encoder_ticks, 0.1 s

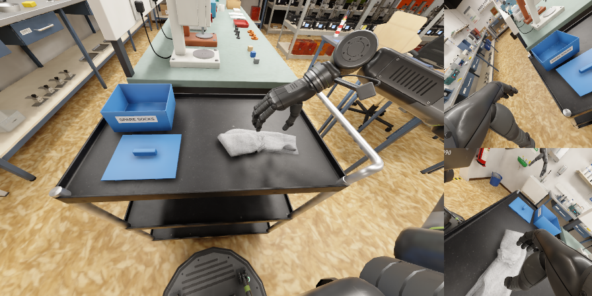R joints 123 73 -98 105 130 -73 -50, 443 -267 935, 1 6 -100, 15 99 6, 72, tips 15 3 124, 21 90 125, 4 90 125, -12 90 122, -27 91 109. L joints 130 81 -75 113 -86 95 -152, 424 379 1054, 0 0 -100, -100 9 0, 96, tips 15 13 123, 21 -104 125, 4 -107 126, -12 -107 122, -28 -104 102. Torso joints 158. Base. Head -16 40. Camera 174 -22 1229, 59 -21 -78, -26 -96 6
3446,2874,936,3242,3526,1217,1476,72,15,3,124,21,90,125,4,90,125,-12,90,122,-27,91,109,3527,2969,1192,3333,1066,3125,319,96,15,13,123,21,-104,125,4,-107,126,-12,-107,122,-28,-104,102,158,0,0,2048,1870,2503

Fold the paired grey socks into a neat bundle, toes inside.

3442,2965,951,3246,3514,1197,1475,72,15,3,124,21,90,125,4,90,125,-12,91,122,-27,92,109,3527,2969,1192,3333,1066,3125,319,96,15,13,123,21,-106,125,4,-107,126,-12,-107,122,-28,-104,103,157,0,0,2048,1870,2502
